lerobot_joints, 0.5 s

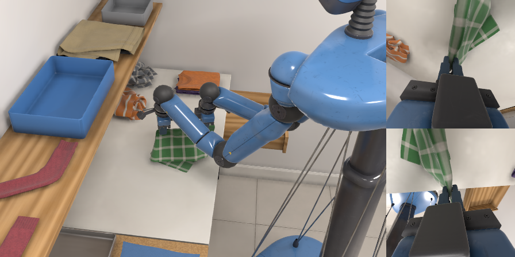R joints -43 33 81 -18 -109 -20, 527 114 911, 25 -16 -95, 80 -53 30, 11. L joints 9 27 92 12 -106 -128, 621 256 912, 25 -16 -96, -80 53 -30, 11. Torso joints 646. Base. Camera -553 1180 2083, 58 -54 -62, -67 -74 2
{"right_j1.pos": -43.0, "right_j2.pos": 33.4, "right_j3.pos": 80.8, "right_j4.pos": -17.7, "right_j5.pos": -108.8, "right_j6.pos": -20.1, "right_grip.pos": 12, "left_j1.pos": 9.0, "left_j2.pos": 26.8, "left_j3.pos": 92.3, "left_j4.pos": 11.9, "left_j5.pos": -105.9, "left_j6.pos": -127.8, "left_grip.pos": 12, "t1.pos": 646.3, "forward.pos": 0.0, "left.pos": 0.0, "turn_left.pos": 0.0}

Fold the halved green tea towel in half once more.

{"right_j1.pos": -38.4, "right_j2.pos": 34.6, "right_j3.pos": 70.8, "right_j4.pos": -14.9, "right_j5.pos": -99.8, "right_j6.pos": -20.9, "right_grip.pos": 6, "left_j1.pos": 5.6, "left_j2.pos": 31.2, "left_j3.pos": 76.8, "left_j4.pos": 9.8, "left_j5.pos": -96.0, "left_j6.pos": -128.0, "left_grip.pos": 7, "t1.pos": 646.3, "forward.pos": 0.1, "left.pos": 0.1, "turn_left.pos": 0.0}
